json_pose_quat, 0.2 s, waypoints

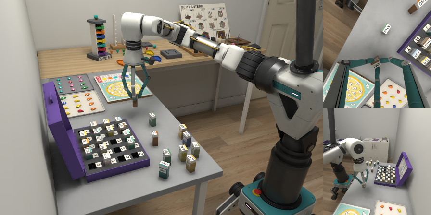R 572 -382 86, 0 0 -100, 100 2 0, 19, tips 0 -17 199, 13 7 198, -14 8 199. Base. Camera 947 534 594, -42 -76 -49, -88 47 3
{"arm": {"position": [0.572, -0.382, 0.086], "rotation": [0.000, -0.700, -0.715, 0.000], "gripper": 0.019, "thumb": [0.000, -0.017, 0.199], "index": [0.013, 0.007, 0.198], "middle": [-0.014, 0.008, 0.199]}, "base": [0.000, 0.000, 0.000]}

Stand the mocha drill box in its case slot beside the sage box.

{"arm": {"position": [0.588, -0.342, 0.118], "rotation": [0.001, -0.672, -0.741, 0.001], "gripper": 0.004, "thumb": [0.000, -0.009, 0.196], "index": [0.003, 0.002, 0.195], "middle": [-0.003, 0.000, 0.195]}}
